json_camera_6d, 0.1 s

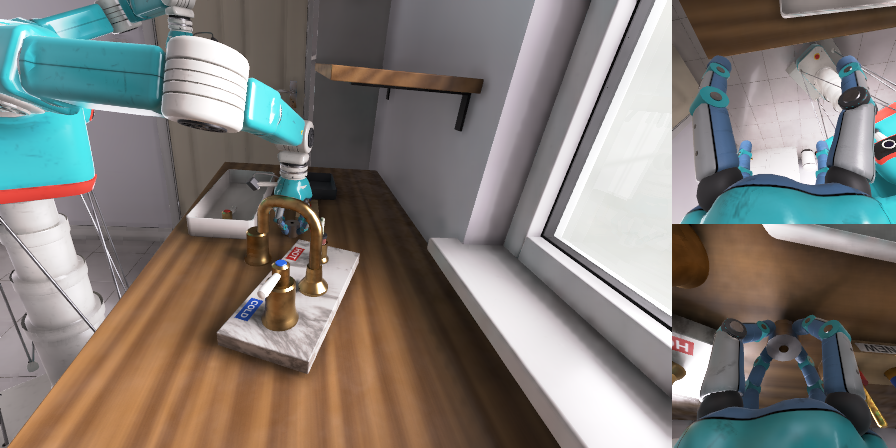R -104 7 770, -8 90 43, 56 -32 77, 30, tips 0 -21 122, 21 0 122, 0 21 122, -22 0 122. L -430 -408 933, -9 90 44, 67 38 -64, 126, tips 0 73 123, 73 0 123, 0 -73 123, -73 0 123. Base. Camera 379, 9 -89 -44
{"right": {"position": [-0.104, 0.007, 0.770], "rotation": [-0.825, -0.307, 0.474, 0.558, -0.318, 0.766], "gripper": 0.030, "thumb": [0.000, -0.021, 0.122], "index": [0.021, 0.000, 0.122], "middle": [0.000, 0.021, 0.122], "ring": [-0.022, 0.000, 0.122]}, "left": {"position": [-0.430, -0.408, 0.933], "rotation": [0.740, -0.235, 0.630, 0.667, 0.379, -0.642], "gripper": 0.126, "thumb": [0.000, 0.073, 0.123], "index": [0.073, 0.000, 0.123], "middle": [0.000, -0.073, 0.123], "ring": [-0.073, 0.000, 0.123]}, "base": [0.000, 0.000, 0.000]}

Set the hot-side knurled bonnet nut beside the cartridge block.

{"right": {"position": [-0.105, 0.012, 0.773], "rotation": [-0.826, -0.307, 0.472, 0.557, -0.320, 0.766], "gripper": 0.015, "thumb": [0.000, -0.018, 0.121], "index": [0.016, 0.000, 0.120], "middle": [0.000, 0.016, 0.120], "ring": [-0.017, 0.000, 0.120]}, "left": {"position": [-0.430, -0.408, 0.933], "rotation": [0.740, -0.236, 0.630, 0.667, 0.379, -0.642], "gripper": 0.126, "thumb": [0.000, 0.073, 0.123], "index": [0.073, 0.000, 0.123], "middle": [0.000, -0.073, 0.123], "ring": [-0.073, 0.000, 0.123]}, "base": [0.000, 0.000, 0.000]}
